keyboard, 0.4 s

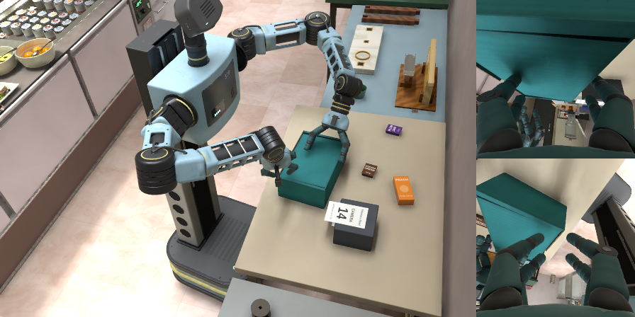R 31 995 971, 13 89 44, -99 15 0, 32, tips 19 -24 131, 19 24 131, -19 24 131, -19 -24 131. L 182 1032 1064, -37 76 -53, 88 11 -46, 100, tips 18 58 131, 19 -58 131, -19 -58 131, -19 58 131. Base. Camera 1937, -7 70 72, 100 10 0

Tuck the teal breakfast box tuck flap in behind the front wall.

R> d29 f16 s69 i7 q12 l24 L> d17 r30 w18 i2 e1 l5 x1
